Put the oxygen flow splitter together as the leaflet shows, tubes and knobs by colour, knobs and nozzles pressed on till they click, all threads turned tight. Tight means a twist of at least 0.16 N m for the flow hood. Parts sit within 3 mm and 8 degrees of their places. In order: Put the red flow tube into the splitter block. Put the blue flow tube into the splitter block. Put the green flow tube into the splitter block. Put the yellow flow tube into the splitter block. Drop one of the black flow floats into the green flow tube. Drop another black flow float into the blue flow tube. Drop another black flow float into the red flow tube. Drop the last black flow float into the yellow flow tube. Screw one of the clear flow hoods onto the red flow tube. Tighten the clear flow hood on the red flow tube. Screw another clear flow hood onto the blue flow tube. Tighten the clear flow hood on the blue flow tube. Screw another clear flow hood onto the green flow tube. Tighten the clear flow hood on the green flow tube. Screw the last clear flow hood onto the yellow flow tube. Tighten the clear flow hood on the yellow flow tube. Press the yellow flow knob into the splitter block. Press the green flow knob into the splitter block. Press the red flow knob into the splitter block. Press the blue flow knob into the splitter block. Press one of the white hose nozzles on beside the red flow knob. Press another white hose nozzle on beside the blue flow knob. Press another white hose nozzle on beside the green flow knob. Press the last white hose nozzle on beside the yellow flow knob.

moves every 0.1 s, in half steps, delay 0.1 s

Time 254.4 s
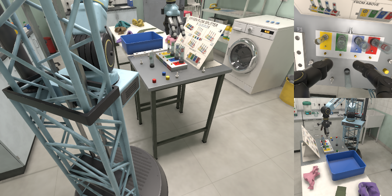C537 R532575524500600499553499415042t500466676i530624657m500532678r470623658e459453452

R466494477500398502500
R466498475500398500500
R464500479500398500500
R466502477498398500500
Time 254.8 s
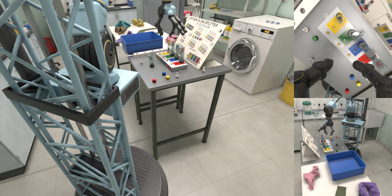C537 R525574520500600500596500473042t500466676i530624657m500532678r470624657e462446442

R466504477498398500500
R464504477500400500500
R464506477500400502500
R466508477498398502500
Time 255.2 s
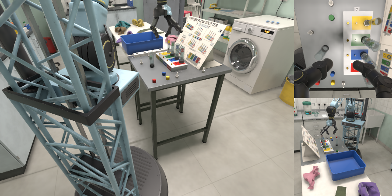C537 R518575515500600500590500543042t500466676i530624657m500532678r470624657e465442434

R466510477498398500500
R466510479500398500500
R464510475500400502500
R466512477500400502500
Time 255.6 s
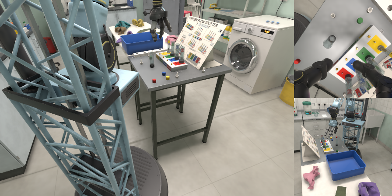C537 R510578510500600500530500595042t500466676i530624657m500532678r470624657e467439428

R464518477500400500500
R464522477500398500500
R466530477500400500500
R471540480500408500500
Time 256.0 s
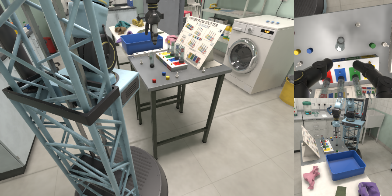C537 R504582506500600500468500595042t500466676i530624657m500532678r470624657e470438424

R477546485498436500500
R487542492498466502500
R496528499500488502500
R500514498
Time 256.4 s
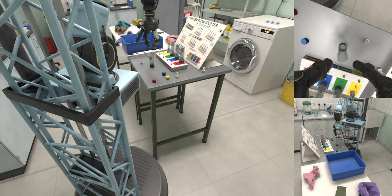C537 R501590504500600499440500580042t500466676i530624657m500532678r470624657e473440426

R500504498
hold
hold
R502510500500500498500
R502520500
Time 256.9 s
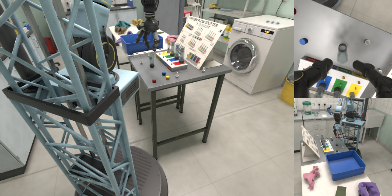C537 R501590504500600500440500580042t500466676i530624657m500532678r470624657e473440427

R502532500
R504536499t500501500m500499500
R502530500t500505500m500495500
R500520500t500508500m500492500
